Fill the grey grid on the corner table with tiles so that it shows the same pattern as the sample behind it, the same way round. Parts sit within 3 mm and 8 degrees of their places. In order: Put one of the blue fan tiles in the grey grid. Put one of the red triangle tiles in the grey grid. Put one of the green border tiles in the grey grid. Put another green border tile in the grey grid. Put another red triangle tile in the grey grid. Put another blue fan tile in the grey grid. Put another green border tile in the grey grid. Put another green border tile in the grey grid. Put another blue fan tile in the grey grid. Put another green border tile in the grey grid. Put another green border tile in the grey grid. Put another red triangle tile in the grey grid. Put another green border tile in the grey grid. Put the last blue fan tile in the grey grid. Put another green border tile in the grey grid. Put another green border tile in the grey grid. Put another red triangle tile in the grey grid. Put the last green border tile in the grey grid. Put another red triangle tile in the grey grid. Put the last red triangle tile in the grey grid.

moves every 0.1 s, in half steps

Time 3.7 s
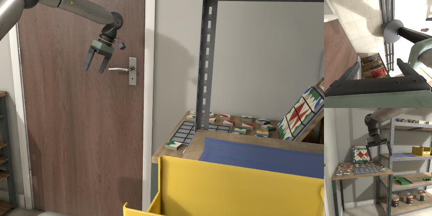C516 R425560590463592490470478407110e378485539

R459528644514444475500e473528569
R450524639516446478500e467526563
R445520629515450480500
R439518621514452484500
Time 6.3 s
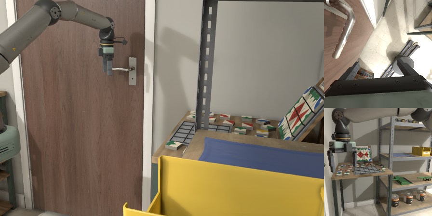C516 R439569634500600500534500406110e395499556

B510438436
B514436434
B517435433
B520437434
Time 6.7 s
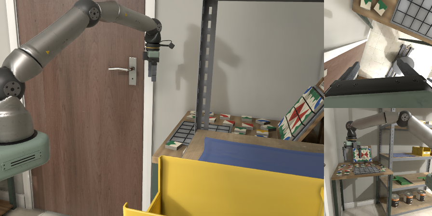C516 R496569604500600500514500401110e437499537

B523441436
B524446439
B524452444
B523459451
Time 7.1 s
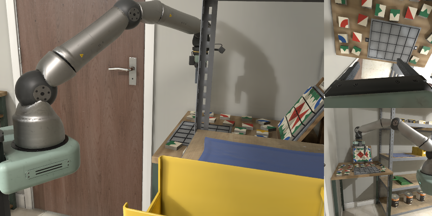C516 R540569576499600500497500400110e474499518

B521466459
B518474467
B513482476
B506492486
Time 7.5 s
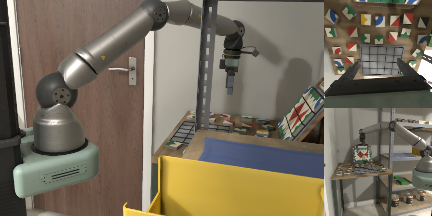C516 R570570553499600500484500401110e493499506

hold
hold
hold
hold
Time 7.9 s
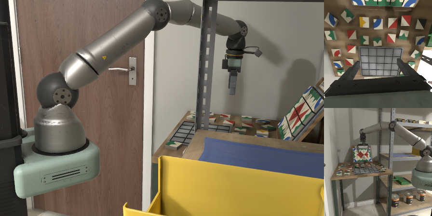C516 R570569552500600500484500401110e493499506

hold
hold
R500502500
R500510500e500510500
R500524500e500526500
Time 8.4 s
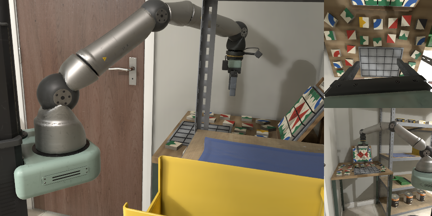C516 R571571552500600500484500401110e494500506

R500540500e500538500
R500550500e500542500
R500550500e502542501
R500542500e500540500
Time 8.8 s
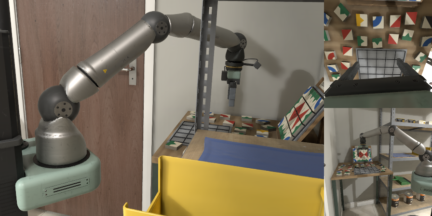C516 R571582552499600500484500401110e494509506

R500538500e500540500
R500538500e500540500
R500540500e500540500
R500540500e500540500
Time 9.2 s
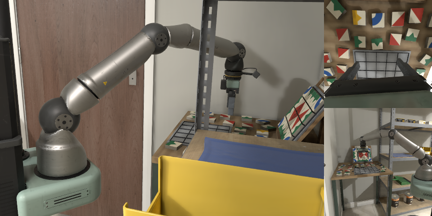C516 R571591552500600500484500401110e494518506

R500540500e500540500
R500532500e500538500
R500520500e498530499
hold
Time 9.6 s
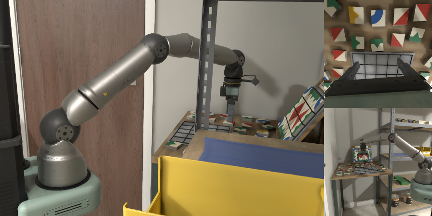C516 R571596552500600500484500401110e494526506

hold
hold
R500502500
hold
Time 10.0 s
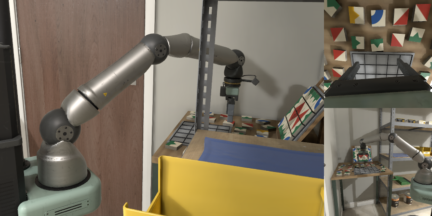C516 R571596552500600500484500401110e494526506

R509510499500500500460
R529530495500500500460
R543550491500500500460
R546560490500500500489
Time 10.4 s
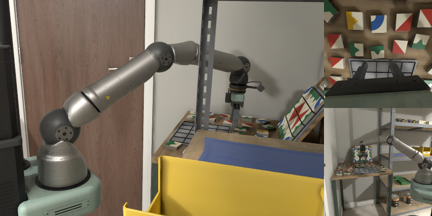C516 R577604550499600500484500401061e498533506

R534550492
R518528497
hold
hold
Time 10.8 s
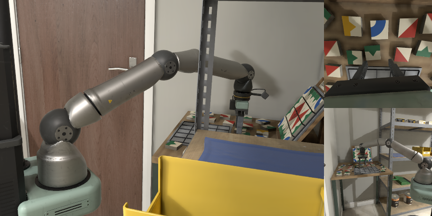C516 R581609550499600500484500401061e502539507

hold
hold
hold
R521494494499502491496
R545490485497504484500
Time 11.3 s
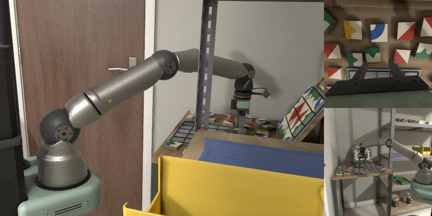C516 R584608549504600499483500402057e502539507

R571492477496506475500
R587498474495506471500
R575502476496506473500
R554506484496504480500
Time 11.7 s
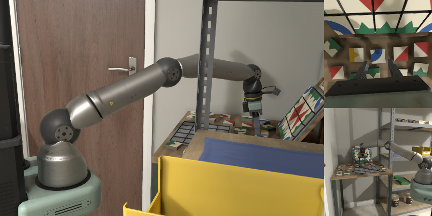C516 R600608544522597495478500402057e505545507

R528502492
hold
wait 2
R500502500
hold
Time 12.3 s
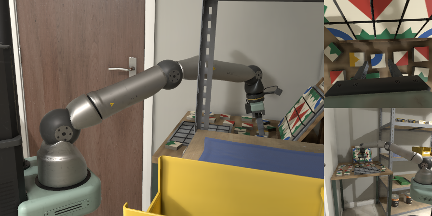C516 R602608543525597494478500402057e506547507

hold
R498502499
hold
hold
hold
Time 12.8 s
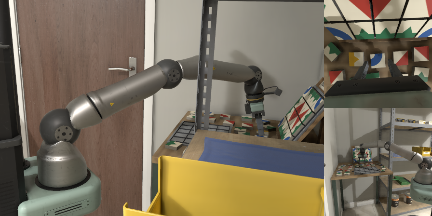C516 R602609543525597494478500402057e506547507

R502516501501500498500
R502530501
R500530500
R499520502
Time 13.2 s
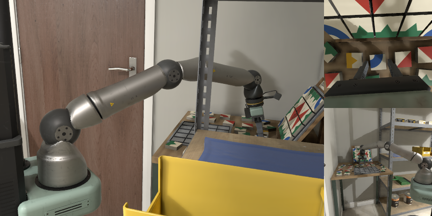C516 R602613543526597495478500402057e506547508

R499512502
R500506500500500500480
hold
hold
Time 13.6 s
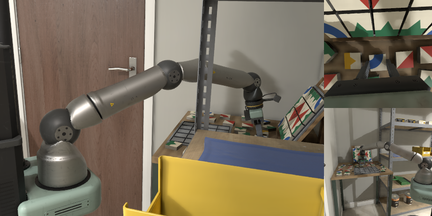C516 R602615543526597494478500402047e506547508

hold
R500494500
R500472500
R497452503
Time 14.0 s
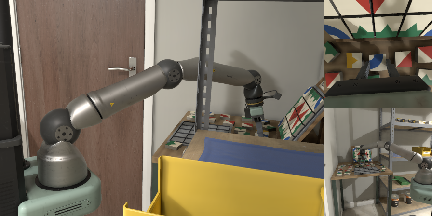C516 R602611543526596495478500402047e506547508

R479456520
R456472542500502500500
R431480568500504500500
R412486587500506500500
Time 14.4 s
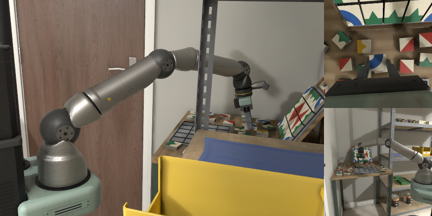C516 R590605555526596495476501403047e499539511

R402498594497506501500
R405508589497504501500
R426514570500504500500
R450516549e471496530
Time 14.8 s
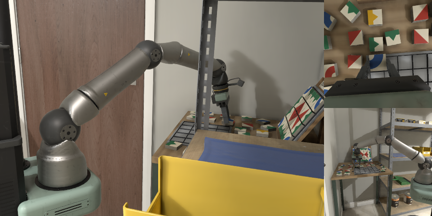C516 R572607572526596493473500404047e488532520

R475510523
R493502508
hold
hold
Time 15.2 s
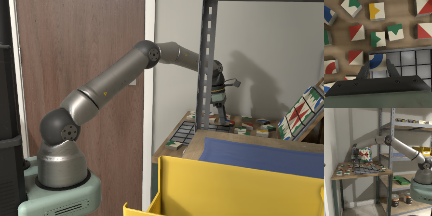C516 R570608574525596493473500404047e486533523

R500500500
hold
hold
R500498500
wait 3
R500514500
R498528499
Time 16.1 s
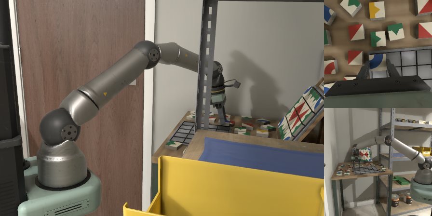C516 R570610574525596493473500404047e486533523

R500528500
R500518500
R500510500
R500504500500502500514
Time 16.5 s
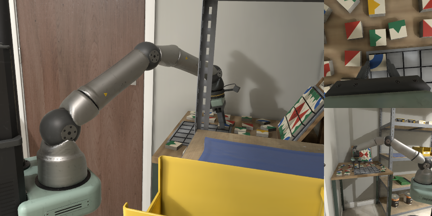C516 R570613574525596493472500404047e487534523

R500502500500502500509
R500500500500500500500
hold
R500496500
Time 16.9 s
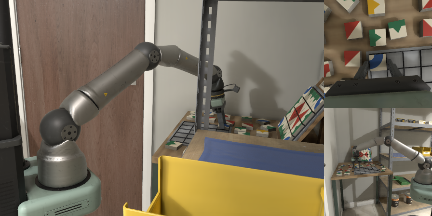C516 R570613574525596493472500404056e487534523

R500480500
R504462501501500498500
R528466509497498489500
R558480517493498477500
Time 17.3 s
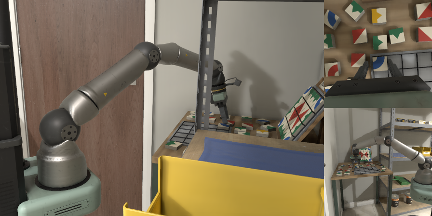C516 R575607575531595492473500404056e487534524

R594494527490496461500
R616496532487494449500
R602504529487496456500
R571508521492496468500
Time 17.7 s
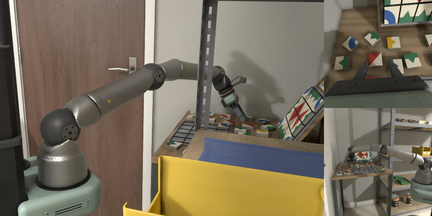C516 R596607581559580485476500403056e491553531

R537506510
R511502504500500494500
hold
hold
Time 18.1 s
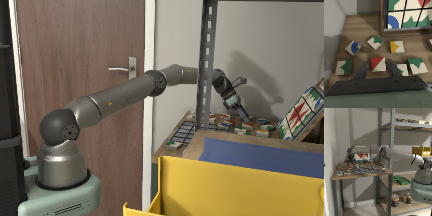C516 R599607582563577485476500403056e493560532

R502516501
R499530502
R499532502
R500522500
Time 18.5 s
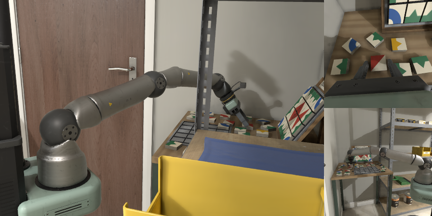C516 R599613582563576485476500403056e493561533

R500514500
R500506500500500500481
hold
hold
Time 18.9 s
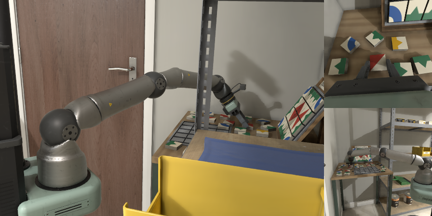C516 R599614582563576485476500403047e493561533

hold
R500496500
R500474500
R496452499
R480458489500512500500
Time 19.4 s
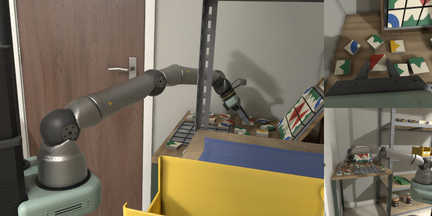C516 R598607582562577484475501403047e493559533

R463478477500528500500
R439486463498546499500
R416486449499562502500
R399488441499572502500
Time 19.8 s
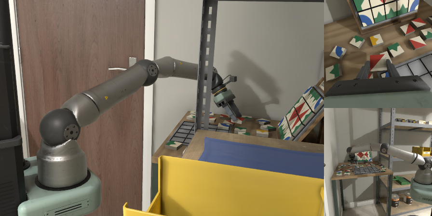C516 R586604575555577466446501416047e485551536

R397492436499576502500
R395496436497576501500
R395500436497578501500e472480508
R394504438499578502500e475476504
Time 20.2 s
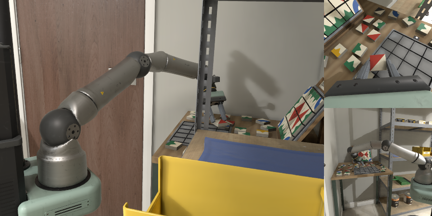C516 R560604559523577440406501465047e478544538

R396506438499576502500
R400510440499574502500
R406512446499568502500
R429510460499552502500
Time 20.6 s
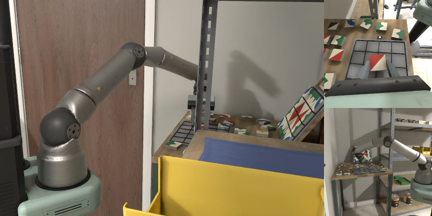C516 R539606546490577437401500516047e473535536

R454508474500534500500
R477506486500518500500
hold
hold
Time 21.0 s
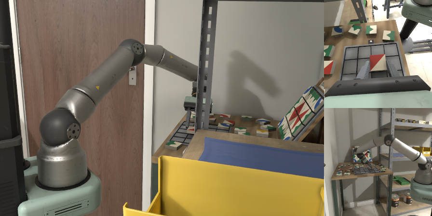C516 R535607544483577438404500528047e472533535

hold
R500514500
R500528500
R500526500
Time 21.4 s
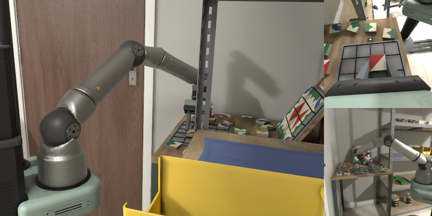C516 R535611544482577438404500528047e473534535

R500516500
R500510500
R500506500500500500514
R500502500500500500509
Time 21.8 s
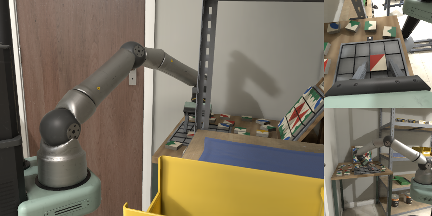C516 R535612544483577438404500528058e473535536

hold
hold
R500496500
R500478500
R497462497502500501500
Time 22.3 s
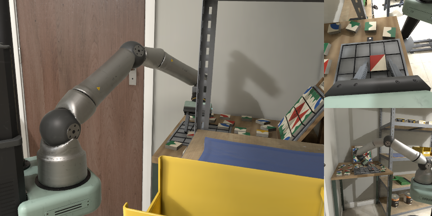C516 R535610544483577438404500528056e473534535

R488468485512504496500
R475484468523508489500
R458492448535510482500e437394435
R445496436547514478500e422376405
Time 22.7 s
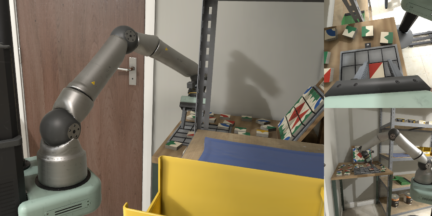C516 R529606537486587453405503533056e464518526

R438502427556518476500e423380376
R435512424558518477500
R447514438547516484500
R463512458533512490500
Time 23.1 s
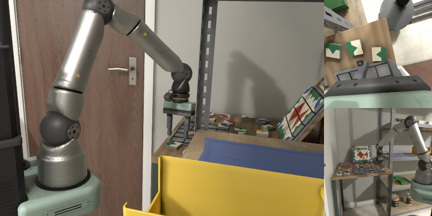C516 R516608522498600493411502546056e450496499

R482510479516506495500
hold
hold
hold
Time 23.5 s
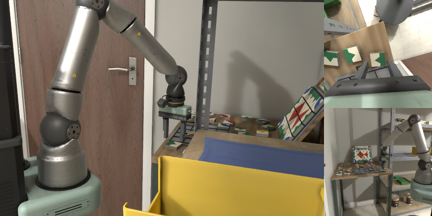C516 R514609519501600500412500548056e448494493

R501516498
R500530500
R500528500
R500518500
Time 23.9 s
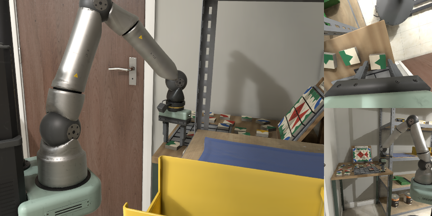C516 R514614519500600500412500548056e450495496

R500512500
R500506500500500500481
hold
hold
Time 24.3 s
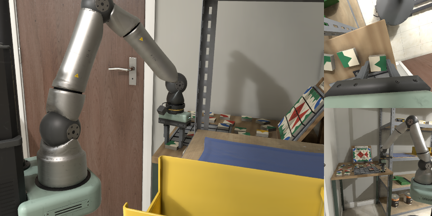C516 R514615519500600500412500548047e451495497

hold
R500496500
R500474500
R503452503500502500500
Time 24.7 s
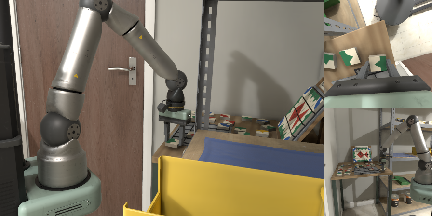C516 R514611519500600500413500548047e450495495

R514458509500522500500
R528478516500548500500
R546488528499576502500
R558488536500598500500e522528562
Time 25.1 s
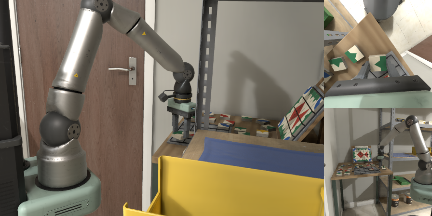C516 R520606523500600500435500576047e450496498

R563492538500608500500e524534569
R563492538501608498500e526538568
R565496538501608498500e527544566
R563498540501608498500e529550566
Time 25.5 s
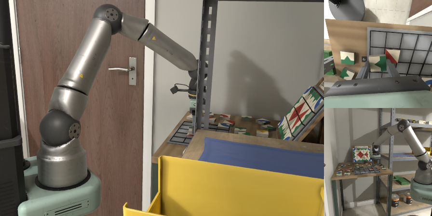C516 R536605532500600499523501597047e456504514

R563500538502608501500e532556563
R563502538503608499500
R565506538501610498500
R563506538500608500500
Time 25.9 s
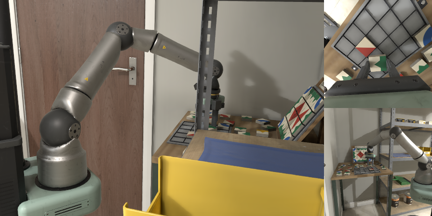C516 R550605541500600500588500548047e463518527

R563510538500610500500
R561512537501604498500
R549510529501582498500
R534508520501558498500
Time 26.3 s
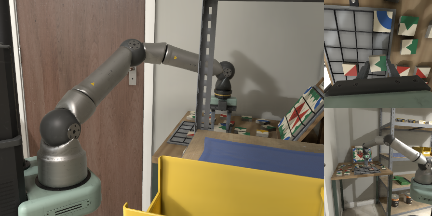C516 R562607548500600499598500481047e473532534

R516506509501530498500
hold
R500498500502502501500
hold
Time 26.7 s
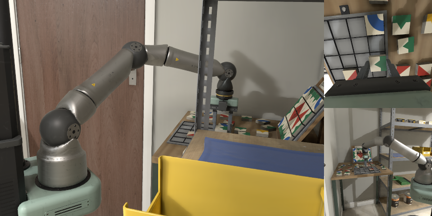C516 R563608549500600500596500472047e475535534

R500500500500500500500
R500502500
R500514500e499512508
R502526501
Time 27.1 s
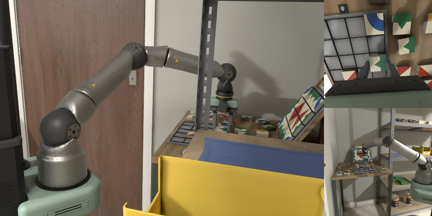C516 R563610549500600500596500472047e475536535

R501526503
R500516500
R498510499
R500506500500500500514
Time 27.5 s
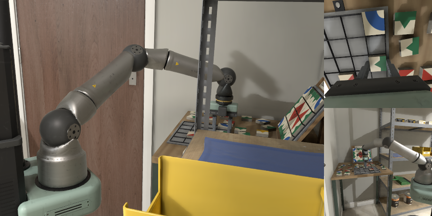C516 R563614549500600500596500472052e475537536

R500502500500500500509
R500496500
R500478500
R504464501
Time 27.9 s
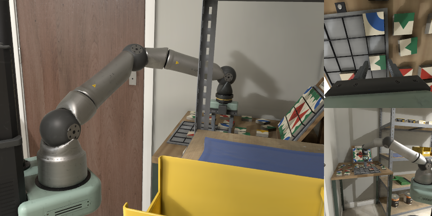C516 R563612549500600500596500472056e475537535

R525468502500496500500
R549484506500492500500
R571496509500492500500
R585500511500490500500
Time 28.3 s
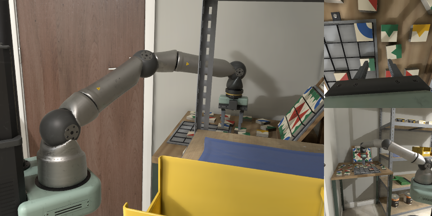C516 R575607551500600500597500478056e485542531

R581506510500490500500
R567510507500492500500
R542510506502494501500
hold
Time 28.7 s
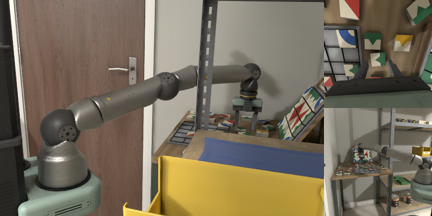C516 R588609552499600500599500483056e504559518

hold
hold
hold
R500514500
